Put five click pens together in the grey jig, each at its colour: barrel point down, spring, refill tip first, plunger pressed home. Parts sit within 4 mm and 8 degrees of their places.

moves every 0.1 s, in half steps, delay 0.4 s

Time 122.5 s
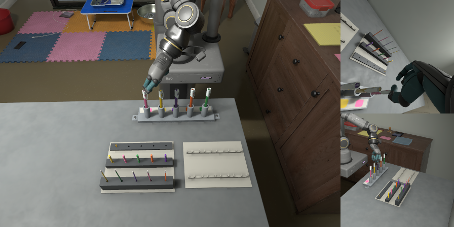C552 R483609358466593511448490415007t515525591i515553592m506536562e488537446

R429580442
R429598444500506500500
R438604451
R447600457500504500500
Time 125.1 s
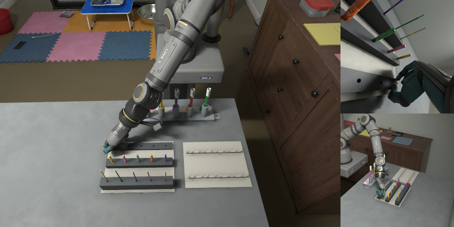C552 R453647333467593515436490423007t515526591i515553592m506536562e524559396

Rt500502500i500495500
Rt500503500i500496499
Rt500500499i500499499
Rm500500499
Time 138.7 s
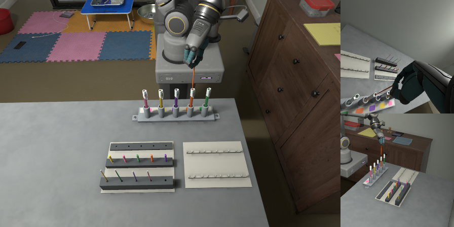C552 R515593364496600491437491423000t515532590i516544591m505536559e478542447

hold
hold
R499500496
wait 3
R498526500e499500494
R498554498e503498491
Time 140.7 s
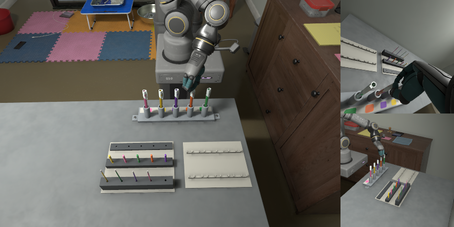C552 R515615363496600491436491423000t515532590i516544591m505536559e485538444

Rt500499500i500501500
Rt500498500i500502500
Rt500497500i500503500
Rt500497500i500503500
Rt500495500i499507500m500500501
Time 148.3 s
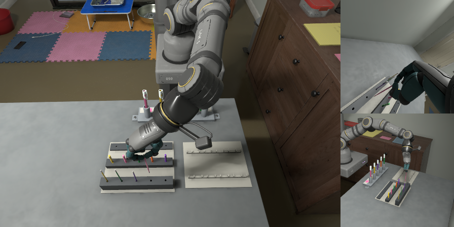C552 R483607305489599496405488470000t515531590i516544592m505536559e525563393

R488452611502482500500
R488454609502482500500
R487462603504482497500
R486464595504480499500e322496611
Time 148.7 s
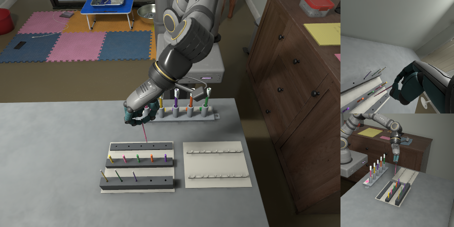C552 R481597323489599495409488461000t515531590i516544592m505536559e526546412

R487466589502476500500
R488466583498470502500
R490474570498464502500
R492486554500462502500
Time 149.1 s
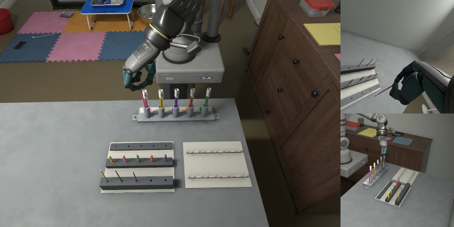C552 R480590343491599494414490450000t515531590i516544592m505536559e507535436

R494500539500466500500
R494514529502476500500e458536541
R497518519502486500500
R497514509
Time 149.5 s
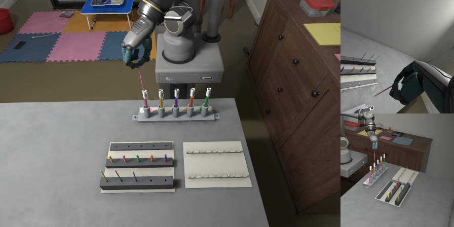C552 R478585357492599492426489434000t515531590i516544592m505536559e482540454

R498508502500498500500
hold
hold
hold
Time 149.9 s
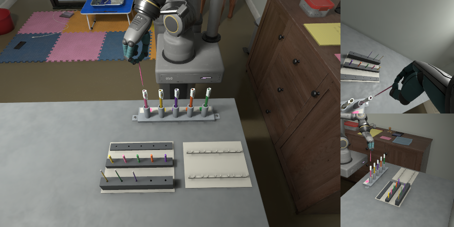C552 R477587362493599491437489424000t515531590i516544592m505536559e473547463

hold
hold
R499500496
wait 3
R502506500498500500500
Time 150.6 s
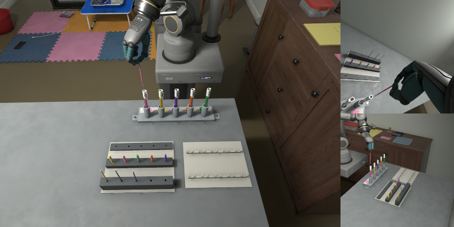C552 R477588363493599491437489423000t515531590i516544592m505536559e473548464

R504512499494500501500
R504518499
R502520500
R500524500
R498526500
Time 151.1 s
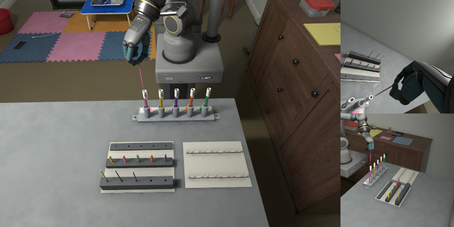C552 R477588362493599491437488423000t515531590i516544592m505536559e473548463

R500520498
hold
hold
hold
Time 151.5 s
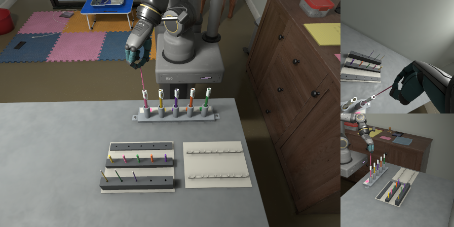C552 R478592362492599489437486424000t515531590i516544592m505536559e473548465

R498526498e498502498
R498554498e501498496
R498576498e505494493
R500578500e510488488
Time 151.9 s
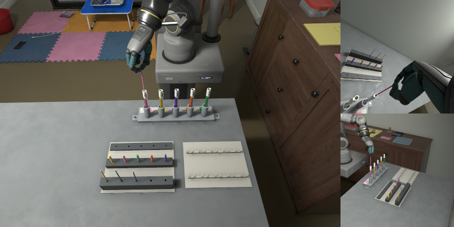C552 R478594362492599489437486424000t515531590i516544592m505536559e474548465

R500572500
R500560500
R498542498
R498526498
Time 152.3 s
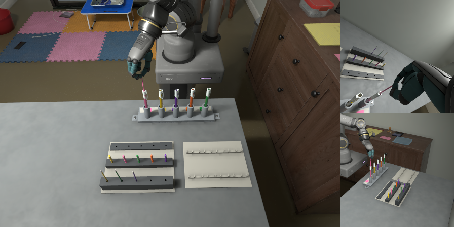C552 R478602362492599489437486424000t515531590i516544592m505536559e474547464

hold
hold
hold
R500500498
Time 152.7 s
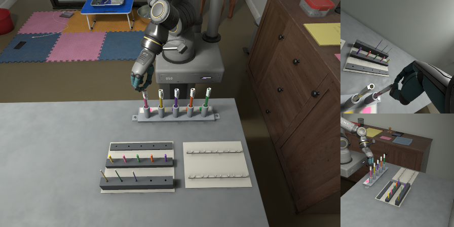C552 R478613362492599489437486424000t515531590i516544592m505536559e477545461

Rt500501500i500499500
Rt500499500i500501500
Rt500498500i500502500
Rt500497500i500502500
Rt500497500i499503500
Rt500494500i499508500m500500501
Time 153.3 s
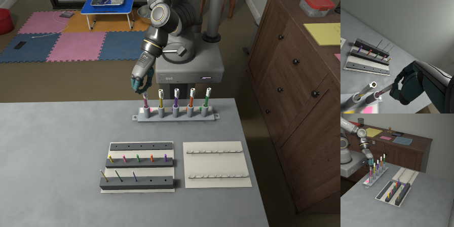C552 R478615362493599489437486424000t515531590i516544592m505536559e477544460

Rt500496500m500500502
Rt500498500
Rm500500502
hold
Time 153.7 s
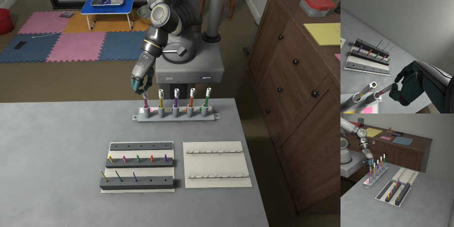C552 R478615362492599489437486424000t515529590i516546592m505536559e477544460

hold
R500496498
R500482498
R499468490500502500500
R498466460500512500500e516482461
R498474430502522500500e547462418
